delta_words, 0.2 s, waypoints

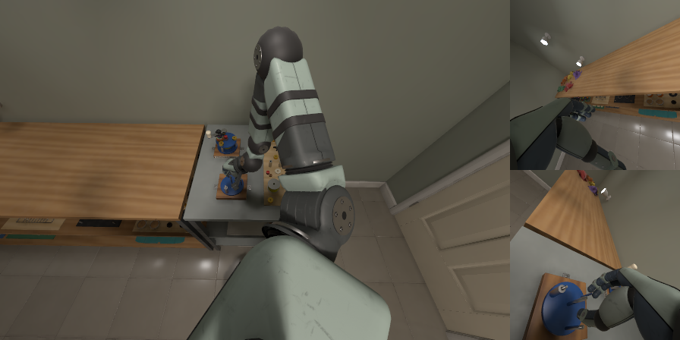R -95 604 387, -1 100 2, -78 -2 62, 28, tips 13 19 104, 20 60 105, 6 60 106, -8 34 55. L -532 313 -29, 0 100 0, 81 0 -59, 81, tips 13 10 103, 18 -89 104, 3 -89 105, -11 -90 102. Base. Head -54 55. Camera 735, 0 82 57, 100 0 0

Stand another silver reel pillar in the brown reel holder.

R right 45 down 2 away 29 tipaway 0 close 1t500500500i500500500m500500500r500500500 L right 1 up 1 away 2 tipaway 0 B500500500
